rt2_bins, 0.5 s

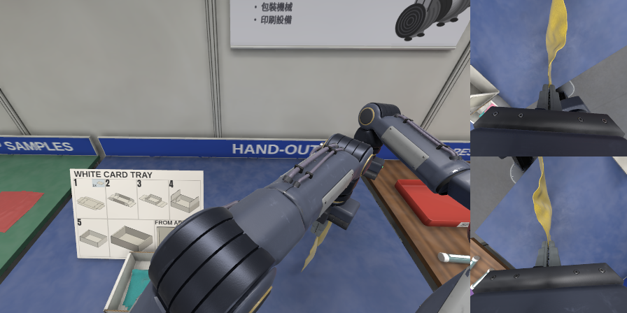R 515 -325 1042, -16 14 -98, 67 74 0, 2. L 377 -202 1047, 0 0 -100, -67 -74 0, 1. Base. Camera 60 -3 1511, 80 0 -61, 0 -100 0

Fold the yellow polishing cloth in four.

0 134 134 112 128 128 128 255 133 134 112 128 128 128 255 128 128 128
